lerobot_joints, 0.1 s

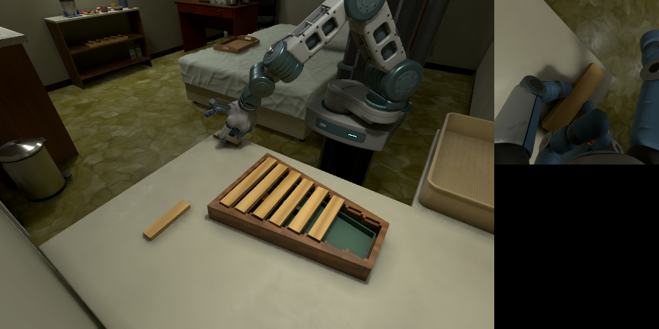R joints -62 99 32 107 24 19 127, 436 -235 20, 4 -50 -86, -100 -7 0, 23, tips 0 -22 159, 107 0 151, 0 20 159, 23 0 98. Torso joints 498. Base. Camera 973 308 507, -59 -51 -63, -64 76 -1
{"j1.pos": -62.1, "j2.pos": 98.5, "j3.pos": 32.2, "j4.pos": 106.6, "j5.pos": 23.9, "j6.pos": 18.8, "j7.pos": 127.4, "grip.pos": 15, "thumb_x.pos": 0.0, "thumb_y.pos": -22.0, "thumb_z.pos": 158.6, "index_x.pos": 106.6, "index_y.pos": 0.0, "index_z.pos": 150.6, "middle_x.pos": 0.0, "middle_y.pos": 20.4, "middle_z.pos": 159.4, "ring_x.pos": 23.5, "ring_y.pos": 0.0, "ring_z.pos": 98.1, "t1.pos": 498.4, "forward.pos": 0.0, "left.pos": 0.0, "turn_left.pos": 0.0}

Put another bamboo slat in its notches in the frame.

{"j1.pos": -62.0, "j2.pos": 98.6, "j3.pos": 31.9, "j4.pos": 106.6, "j5.pos": 23.9, "j6.pos": 19.1, "j7.pos": 127.2, "grip.pos": 5, "thumb_x.pos": 0.0, "thumb_y.pos": -15.0, "thumb_z.pos": 155.8, "index_x.pos": 106.1, "index_y.pos": 0.0, "index_z.pos": 150.6, "middle_x.pos": 0.0, "middle_y.pos": 11.7, "middle_z.pos": 155.7, "ring_x.pos": 23.4, "ring_y.pos": 0.0, "ring_z.pos": 98.1, "t1.pos": 498.4, "forward.pos": 0.0, "left.pos": 0.0, "turn_left.pos": 0.0}
